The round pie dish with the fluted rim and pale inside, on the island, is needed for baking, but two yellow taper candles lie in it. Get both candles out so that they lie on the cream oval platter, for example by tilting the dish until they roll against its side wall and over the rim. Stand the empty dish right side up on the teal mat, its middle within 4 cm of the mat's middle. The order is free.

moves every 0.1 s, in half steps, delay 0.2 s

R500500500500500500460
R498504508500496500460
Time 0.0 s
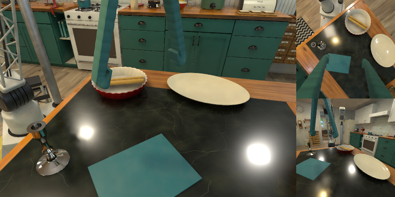C536 R496555349500600500584500554190e386477411

R491510522500492500460
R483516545500484500500
R478524565500476500460
R471532583500470500460
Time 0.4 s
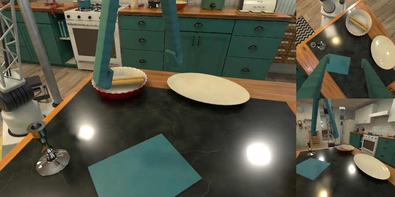C536 R495557354500600500581500559176e383475414

R469536588500466498460
R467536592502464498460
R467538592502464500460
R467538592502464500460
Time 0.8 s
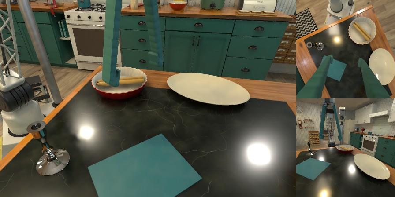C536 R488566374500600499561501579139e371468425

R467536592502464500460
R467536590504464500460
R469538592504464500463
R469538592504464500500
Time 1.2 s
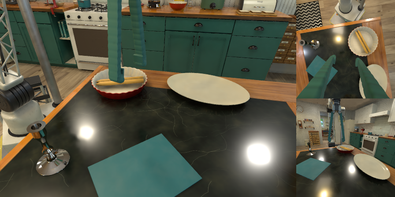C536 R482573391500600499541501591108e360464435

R467538592504464500500
R467538590504464500500
R467536592504464500500
R469536590504466500500
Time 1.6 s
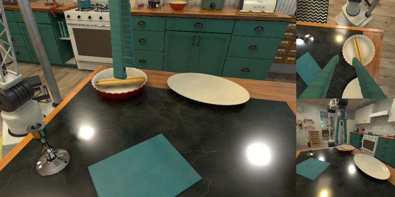C536 R475581411500600499516502599080e351462441

R469536584504468500500
R476528569504474500500
R481520549504482500500
R490512528504490500500
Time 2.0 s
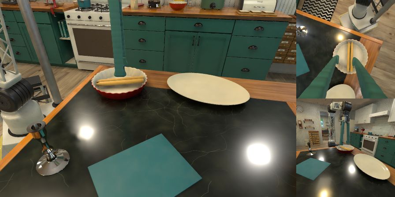C536 R469589428500600498493502600080e343460446

R495504510504496500500
hold
hold
R500500500
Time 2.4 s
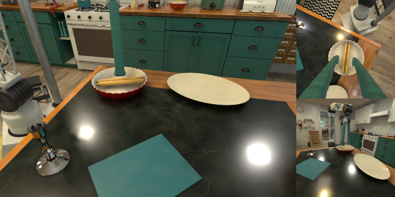C536 R468590432500600499488501599080e342460446

R500502500502500500486
R500512502
R498526502500500500500
R498546502
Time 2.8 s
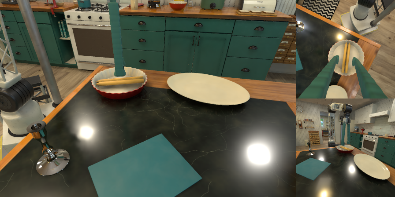C536 R468591432500600500488500599080e342460446

R498558502
R500558502
R500550502
R500540500
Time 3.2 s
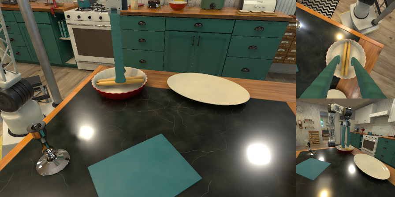C536 R467604433500600500488500599066e345460446

R498528500
R498514500
hold
hold
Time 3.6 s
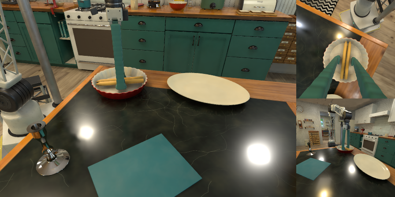C536 R467609433500600500488500599066e347461446

hold
R500500500500500500469
hold
hold
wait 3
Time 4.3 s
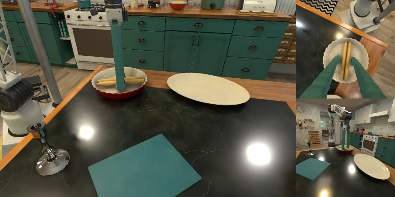C536 R467609433500600500488500599061e347461446

hold
hold
hold
R500488500
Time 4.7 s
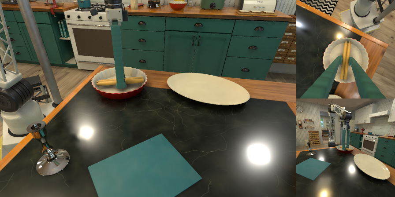C536 R467609433500600500488500599037e347461446

R500472500
R506448498500502500500
R514426497500504500500
R540424494500508500500
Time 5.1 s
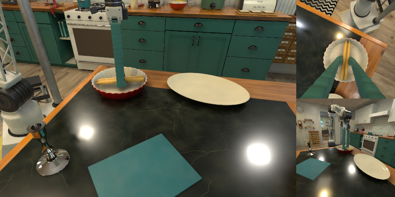C536 R467605433500600500488500599037e345460446

R573444492500512500500
R599476489500516502500
R607496488500518502500
R611508486500518500500
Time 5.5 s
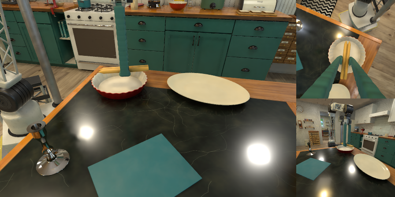C536 R481591431500600500497500600037e355462445

R609510486500518498500
R611510486500518496500
R609510486500520496500
R609510486500520496500
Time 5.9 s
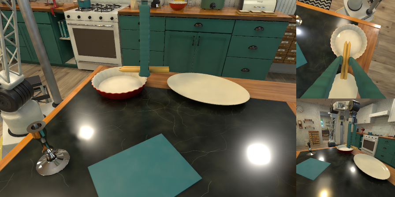C536 R501592428499600500508500600037e379469442

R609510488498518498500
R609508488498518498500
R609508488500518496500
R607508486500520496500
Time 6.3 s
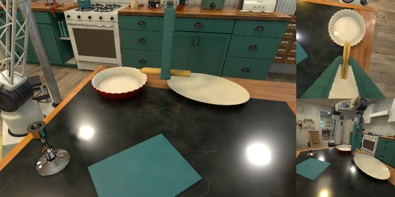C536 R527594425498600500524501597037e401480440

R609508486500520496500
R607510488498518496500
R601508488498516496500
R583506491500514496500
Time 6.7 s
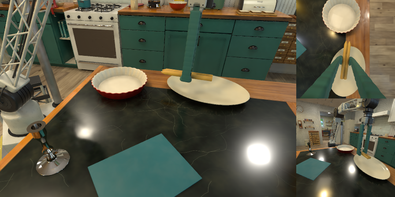C536 R550596422499600500537500593037e423494437

R559506491500510498500
R532500496
R514500499
hold
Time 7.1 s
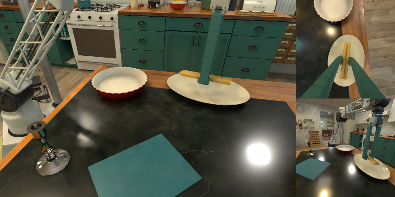C536 R563597421499600500544500590037e437505435

R498498500500502498500
hold
hold
hold
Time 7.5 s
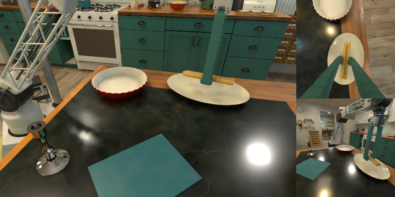C536 R563597421500600500545500589037e437505435

hold
hold
R500496500
hold
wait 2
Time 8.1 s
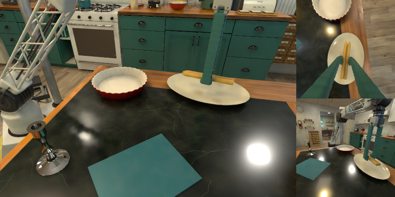C536 R564597421500600500545500589037e436504435

R500512500
R500528500
R500542500
R500548500
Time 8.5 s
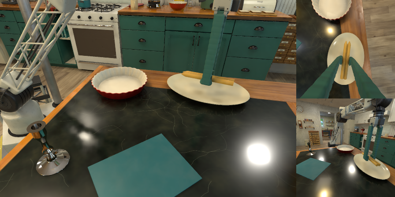C536 R564600421500600500545500589037e436504435

R500542500
R498532500
R498514500
hold
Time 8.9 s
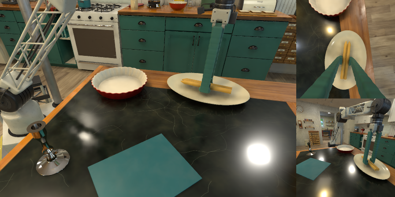C536 R564609421500600500545500589037e436504435

hold
hold
hold
R500498500500500500518
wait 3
